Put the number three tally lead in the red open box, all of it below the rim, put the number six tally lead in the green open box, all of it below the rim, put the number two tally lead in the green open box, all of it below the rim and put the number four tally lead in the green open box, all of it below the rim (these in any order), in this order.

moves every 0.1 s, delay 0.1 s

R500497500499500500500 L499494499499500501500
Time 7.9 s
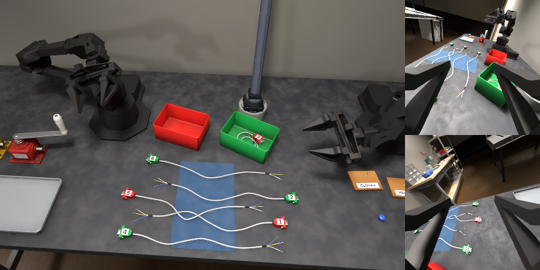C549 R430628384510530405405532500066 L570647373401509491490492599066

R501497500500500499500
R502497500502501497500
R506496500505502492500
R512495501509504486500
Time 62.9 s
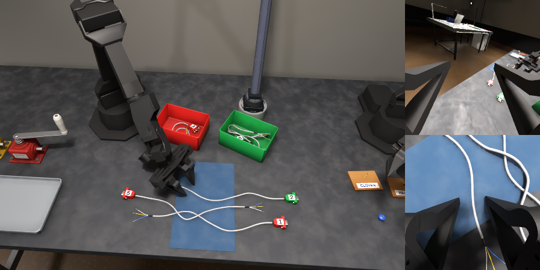C549 R490687361543587475448501415038 L608635330420509440440492579066

hold
hold
hold
hold
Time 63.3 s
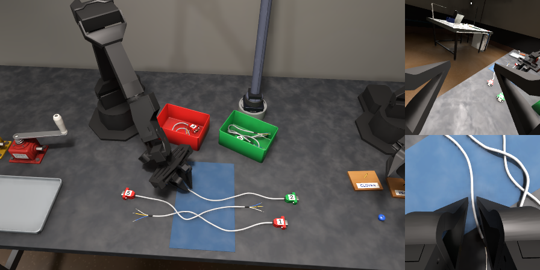C549 R490687361543587475448501415004 L608635330420509440440492579066

hold
hold
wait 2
R502482497499500498500
R508464495498500496500
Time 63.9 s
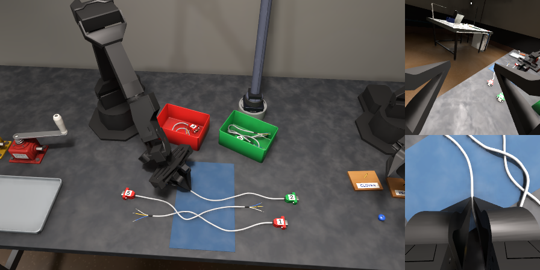C549 R490687361543587475448501415002 L608635330420509440440492579066

R523445493496499493500
R540431489492499490500
R553428490490498488500
R558430492490497487500
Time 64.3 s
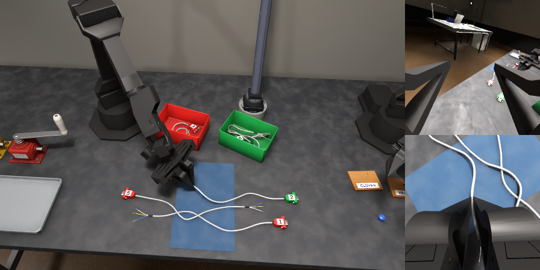C549 R495679360546585475447504415002 L608635330420509440440492579066

R559433494490497487500
R559435495491497487500
R559437496491498487500
R558441497491498487500
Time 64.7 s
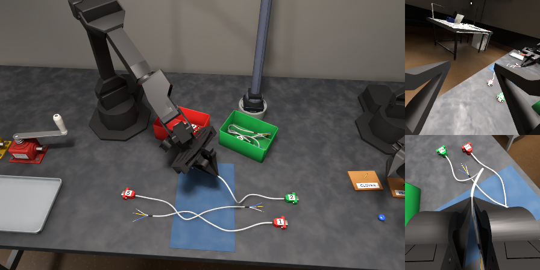C549 R511663358555578470448504414002 L608635330420509440440492579066

R558447497492498487500
R559452497492498488500
R559452496493498488500
R559449496493498488500
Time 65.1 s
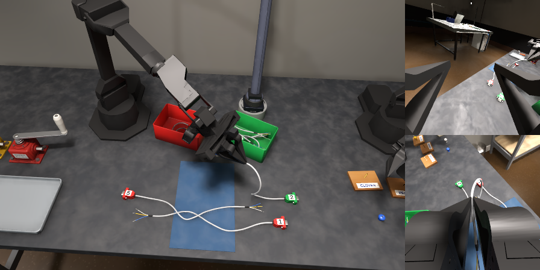C549 R528648357565568466450504413002 L608635330420509440440492579066

R558446496493498488500
R557445496493498488500
R555443497493498488500
R551439497493498489500
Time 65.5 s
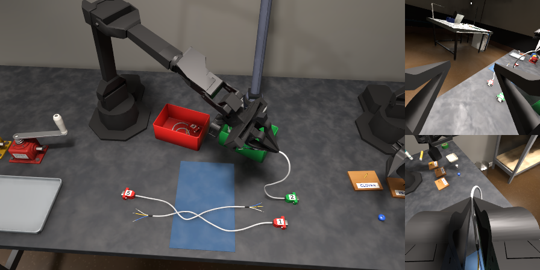C549 R546634356572558463452504413002 L608635330420509440440492579066

R539434498495498491500
R527431499
R514436499
R505443501498498498500
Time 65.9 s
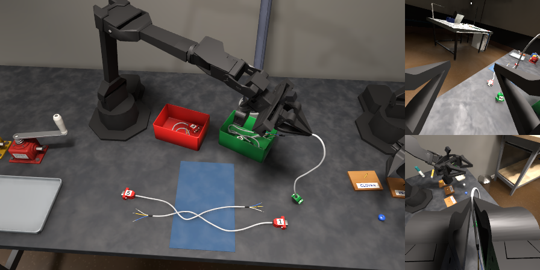C549 R559616355578550461453504412002 L608635330420509440440492579066

R497442510499496500500
R490435521499494502500
R485429531499493503500
R482427538499492503500
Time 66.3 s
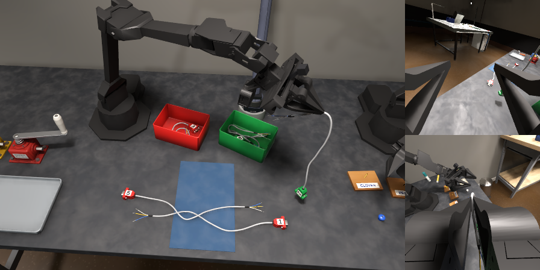C549 R559601356578551464456504410002 L608635330420509440440492579066

R477433544499492503500
R472444549500492504500
R467457557500490505500
R463464564500488505500
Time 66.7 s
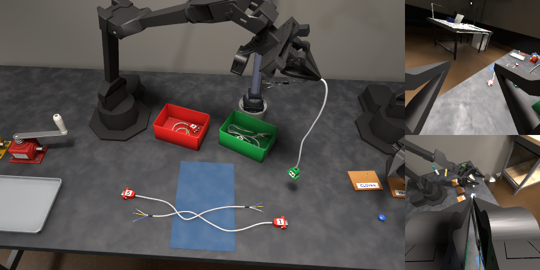C549 R556589367576559472464503407002 L608635330420509440440492579066

R461470568499486505500
R462478569500485506500
R466481561500487505500
R470482552500489504500
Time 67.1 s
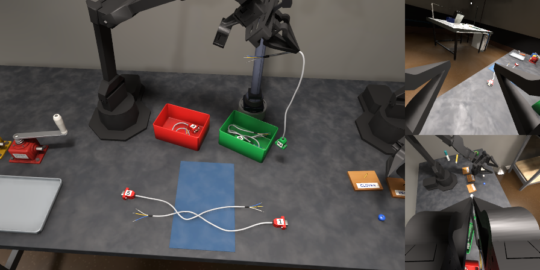C549 R547585385572567483476501403002 L608635330420509440440492579066

R474482544500491503500
R476483539500492502500
R478483535500493501500
R479483530500494500500
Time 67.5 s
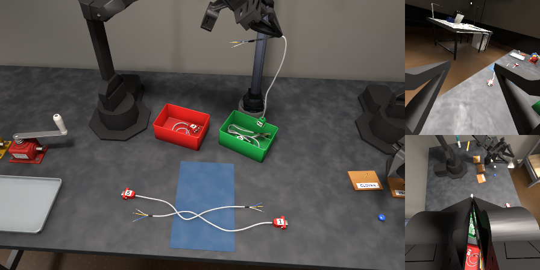C549 R541585399568573492486502401002 L608635330420509440440492579066

R483483522
hold
R489484509499499497500
hold
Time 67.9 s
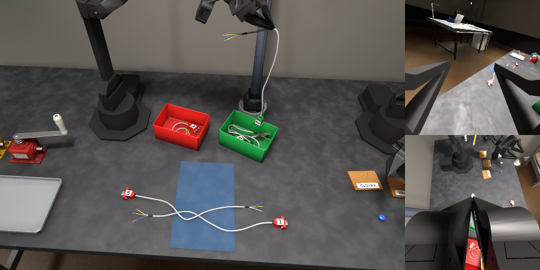C549 R539585405566575496491502400002 L608635330420509440440492579066

hold
hold
hold
hold
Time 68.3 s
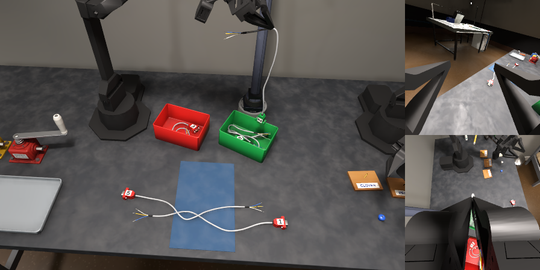C549 R538585405565576496491502400002 L608635330420509440440492579066

hold
hold
hold
hold
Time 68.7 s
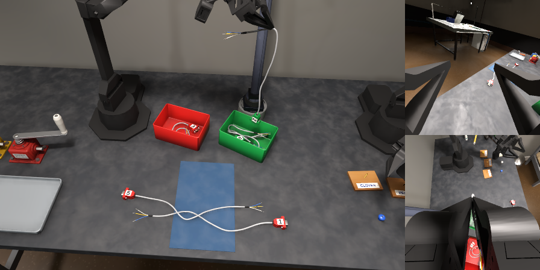C549 R538585405565576496491502400002 L608635330420509440440492579066

hold
hold
hold
hold
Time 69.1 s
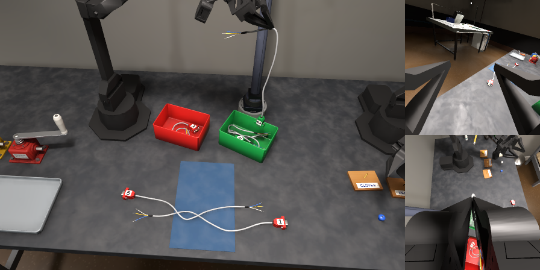C549 R538585405565576496491502400002 L608635330420509440440492579066

hold
hold
hold
hold
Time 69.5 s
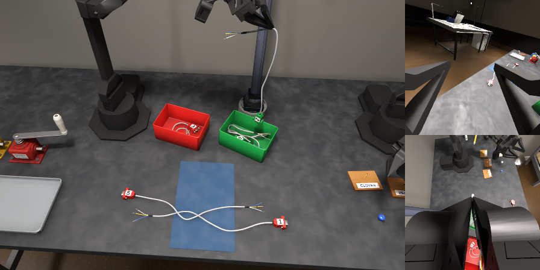C549 R538585405565576496491502400002 L608635330420509440440492579066

hold
hold
hold
hold
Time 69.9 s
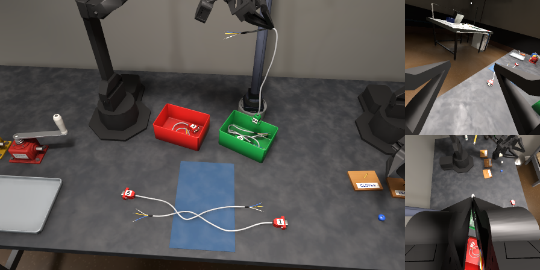C549 R538585405565576496491502400002 L608635330420509440440492579066

hold
hold
hold
hold
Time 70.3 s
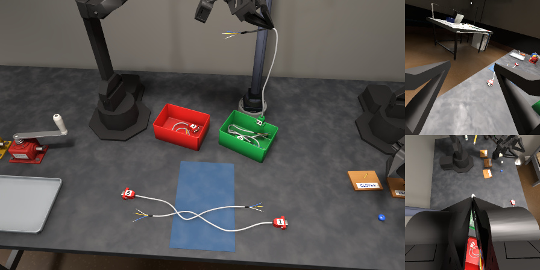C549 R538585406565576496491502400002 L608635330420509440440492579066

hold
hold
hold
hold
